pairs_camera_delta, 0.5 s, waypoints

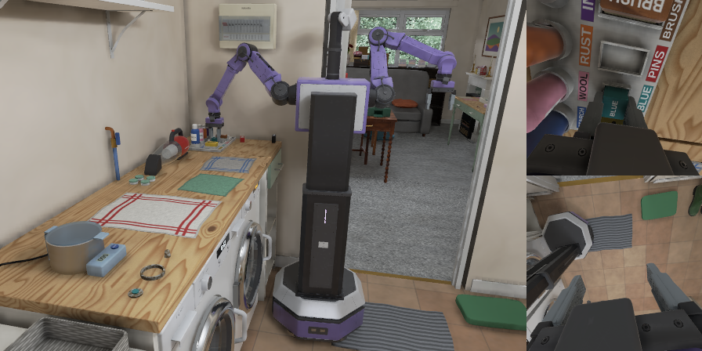R 845 -330 1873, -1 94 33, 99 5 -10, 94. L -277 -211 2237, -2 94 34, 98 9 -20, 33. Base. Camera 1509, 1 -94 -33

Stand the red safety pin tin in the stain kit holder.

R: position x=+0 y=+0 z=+0 | L: position x=+1 y=-4 z=-1 grip=+14 | base forward=+0 left=+0 turn_left=+0.0
